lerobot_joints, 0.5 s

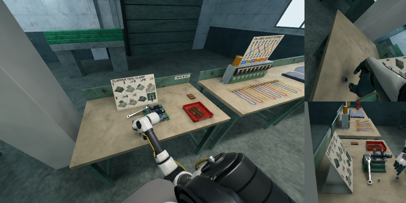R joints 9 2 104 19 -78 -48, 486 -203 910, 17 -17 -97, 70 71 0, 17, tips 15 24 124, 15 69 125, 7 43 74, -10 40 66, -22 39 60. Torso joints 456. Base. Camera 63 -48 1568, 65 -41 -65, -53 -85 0
{"j1.pos": 9.3, "j2.pos": 2.4, "j3.pos": 104.4, "j4.pos": 19.5, "j5.pos": -78.3, "j6.pos": -47.6, "grip.pos": 18, "thumb_x.pos": 14.7, "thumb_y.pos": 24.3, "thumb_z.pos": 123.9, "index_x.pos": 14.9, "index_y.pos": 69.4, "index_z.pos": 125.2, "middle_x.pos": 6.7, "middle_y.pos": 43.4, "middle_z.pos": 73.9, "ring_x.pos": -10.1, "ring_y.pos": 40.0, "ring_z.pos": 65.9, "little_x.pos": -21.5, "little_y.pos": 38.6, "little_z.pos": 59.7, "t1.pos": 456.1, "forward.pos": 0.0, "left.pos": 0.0, "turn_left.pos": 0.0}

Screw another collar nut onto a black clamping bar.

{"j1.pos": 7.8, "j2.pos": 2.5, "j3.pos": 98.5, "j4.pos": 20.1, "j5.pos": -71.1, "j6.pos": -50.2, "grip.pos": 18, "thumb_x.pos": 14.8, "thumb_y.pos": 24.2, "thumb_z.pos": 123.9, "index_x.pos": 14.8, "index_y.pos": 68.9, "index_z.pos": 125.1, "middle_x.pos": 6.6, "middle_y.pos": 43.0, "middle_z.pos": 73.6, "ring_x.pos": -10.2, "ring_y.pos": 39.9, "ring_z.pos": 65.8, "little_x.pos": -21.3, "little_y.pos": 38.6, "little_z.pos": 59.7, "t1.pos": 456.1, "forward.pos": 0.0, "left.pos": 0.1, "turn_left.pos": 0.0}
